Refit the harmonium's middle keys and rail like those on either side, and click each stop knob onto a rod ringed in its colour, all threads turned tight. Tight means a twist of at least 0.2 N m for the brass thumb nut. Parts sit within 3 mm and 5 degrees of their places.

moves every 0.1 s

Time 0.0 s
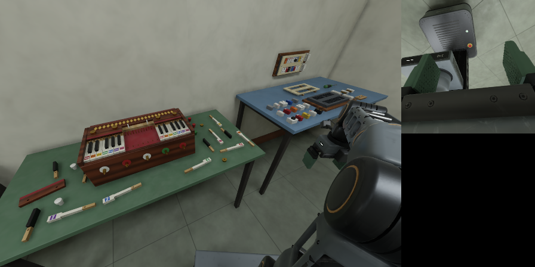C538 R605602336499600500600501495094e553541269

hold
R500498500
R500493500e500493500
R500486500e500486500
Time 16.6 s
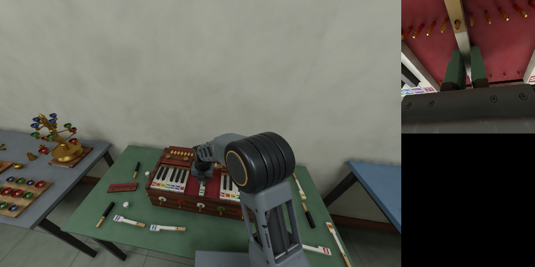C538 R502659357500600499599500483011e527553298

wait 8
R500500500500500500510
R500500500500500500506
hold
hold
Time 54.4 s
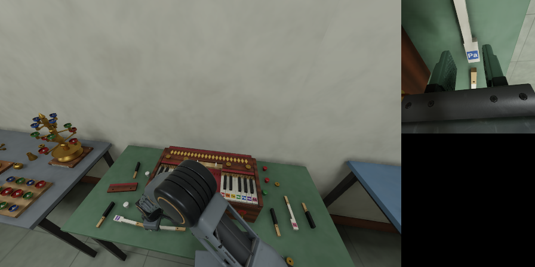C538 R454688319500600500492500400040e494568292

R526519497
R517518498
R506516499
R501511500
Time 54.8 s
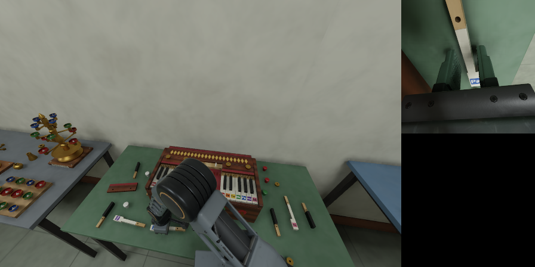C538 R461696318500600500492500400026e494571294

R500506500
hold
hold
R500500500500499500474
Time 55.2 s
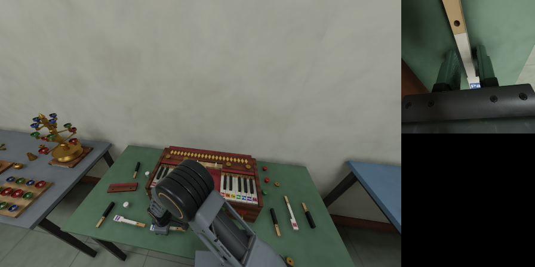C538 R461697318500600500492500400026e493572295

hold
hold
hold
hold
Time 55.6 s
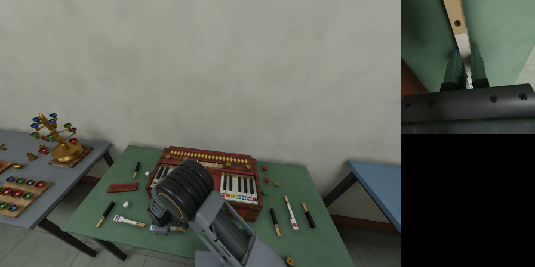C538 R461698318500600500493500400011e493572295

hold
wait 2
R500486500
R500471500
R502455501500499500500
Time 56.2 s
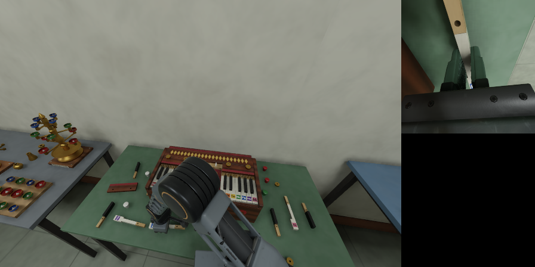C538 R461690318500600500493500400011e495568293

R505447503500497500500
R509440507500493500500
R514439510500489499500
R518440513500485499500
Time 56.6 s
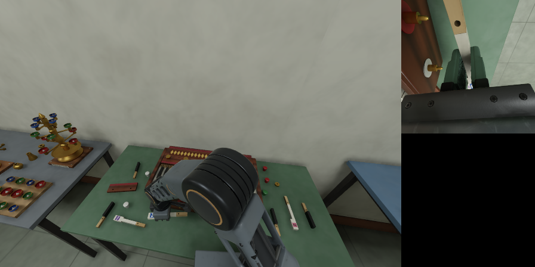C538 R465664321500600500505500400011e509554285

R523444517500480499500
R532460524500473499500
R540476531500466499500
R545489535500461499500
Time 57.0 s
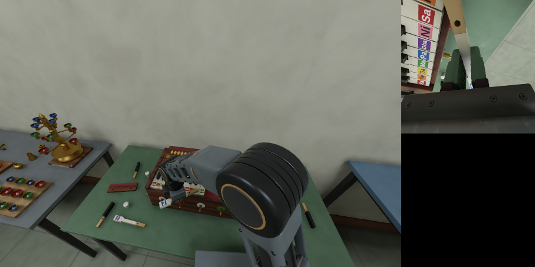C538 R479649332500600500546500411011e522547281

R546494536500460499500
R546497535500460499500
R546497535500461499500
R547497536500460499500
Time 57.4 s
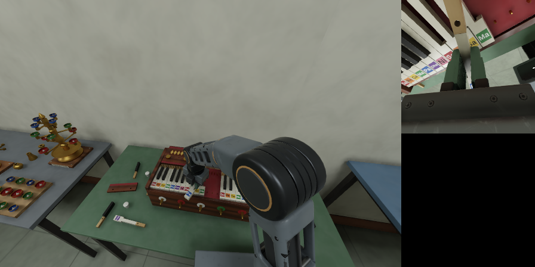C538 R498648346500600499587500450011e529547285

R543500534501462499500
R531510525501472499500
R518518514500484499500
R507515506500493500500
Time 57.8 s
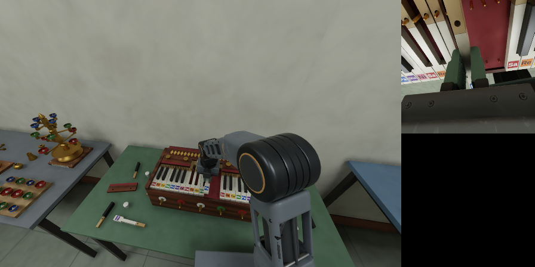C538 R509651355500600500598500482011e532549292

R502506502
hold
hold
hold
R500501500
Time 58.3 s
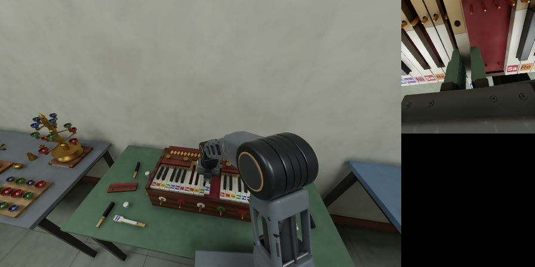C538 R509653355500600500599500483011e532549293

R500503501499500500500
R500505501
R500505500
R500506499
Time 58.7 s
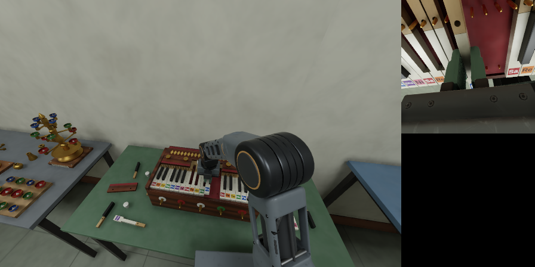C538 R509655356500600499599500483011e531550294

R500506500
R500506500
R500505500
R500505500
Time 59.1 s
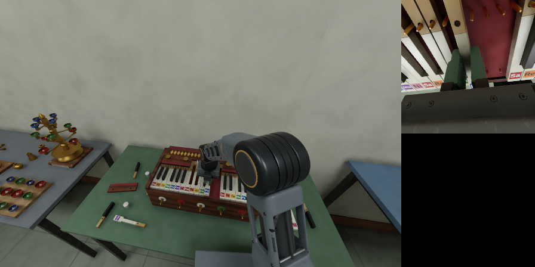C538 R509657356500600499599500483011e531551295

R500505500
R500505500
R500505500
R500506500
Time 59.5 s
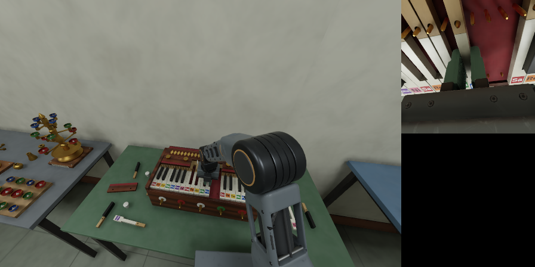C538 R509659356500600499599500483011e530552297

R500505500
R500503500
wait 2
R500501501500500500510
R500500501500500500506
hold
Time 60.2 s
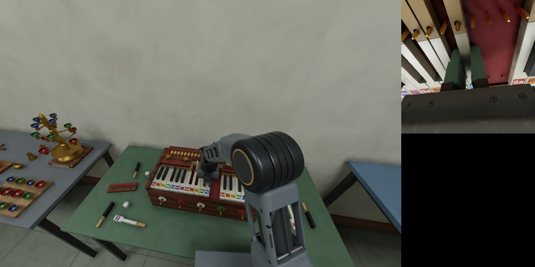C538 R509660356500600499599500483011e530552297

hold
hold
hold
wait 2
R500486500
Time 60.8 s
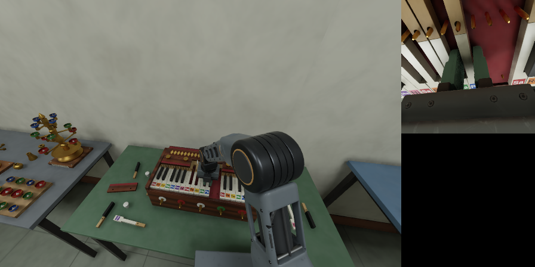C538 R509660356500600499599500483017e530552297

R497474499500502500500
R480473495500509500500
R461482490500517500523
R446491487500523500500
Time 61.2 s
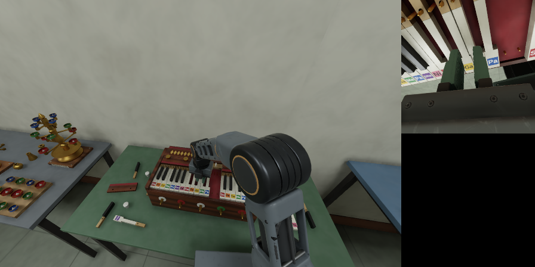C538 R498650353500600499594500467017e529549292

R439497485500526500500
R436500484500527500500
R436501484500527501500
R436500483500528501500
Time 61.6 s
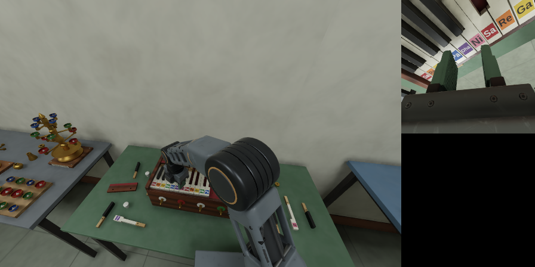C538 R475650347500600499578499437037e518552291

R436500484500528501500
R436500485500528501500
R435500484500528501500
R436501484500528500500
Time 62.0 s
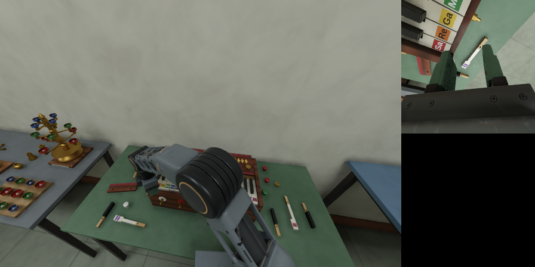C538 R445650339500600499542499409040e505559292

R437503485500527500500
R441514486500525501500
R446526487500523501500
R454540489500520501500
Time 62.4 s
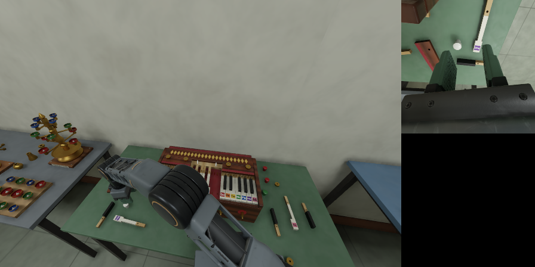C538 R421657333501600499508499400040e490573292

R460550491501518501500
R462555492501517501500
R465552493500515501500
R471543494500512501500
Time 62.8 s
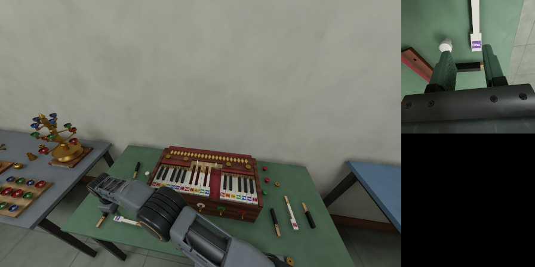C538 R406678329500600500484500401040e478596293

R478534495500510501500
R488518498
R497507500
hold
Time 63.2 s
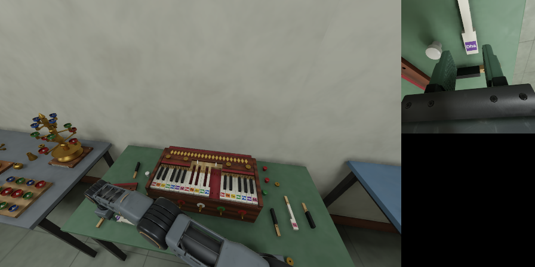C538 R401685328500600500478500402040e474610293

R500500501500500500500
hold
hold
R511508496500500500486
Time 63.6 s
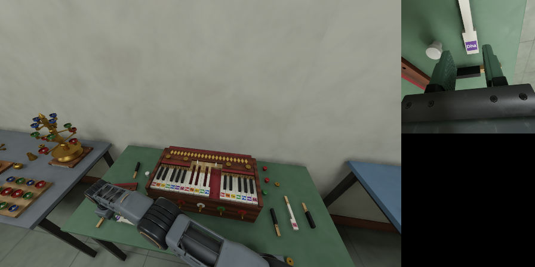C538 R401685328500600500478500402040e474610293

R522516492
R528520491
R525519492
R516518495
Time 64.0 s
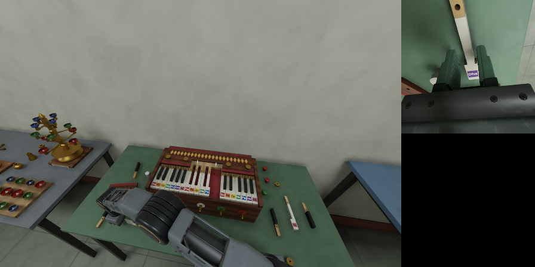C538 R411693325500600500478500403026e476599292

R507516498
R501512500
R499506500
R500502500
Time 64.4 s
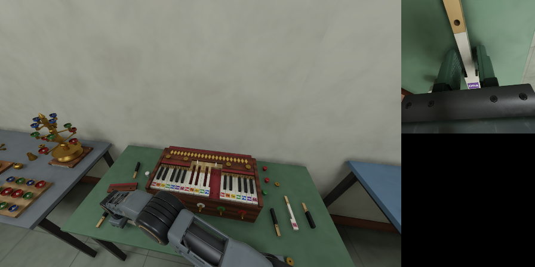C538 R413698325500600500478500403026e476601293

hold
R500500500500500500474
hold
hold
hold
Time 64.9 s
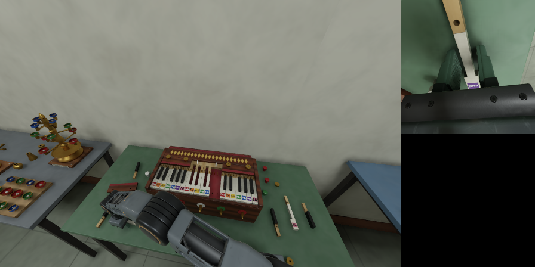C538 R413698325500600500478500403022e476601293

hold
hold
hold
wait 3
R500487501
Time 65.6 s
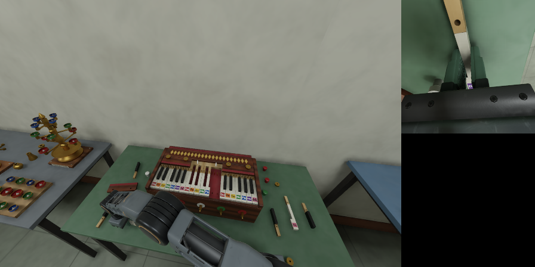C538 R413698325500600500478500403011e476601293

R501473501500499500500
R506458502500497500500
R513450503500495500500
R519444505500492500500
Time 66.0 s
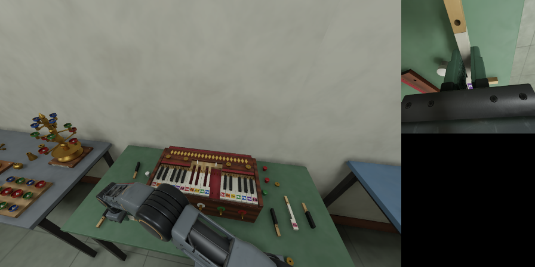C538 R415682326500600500482500402011e480588292

R524444506500489500500
R530446508500487499500
R536451509500485499500
R542457511500481499500
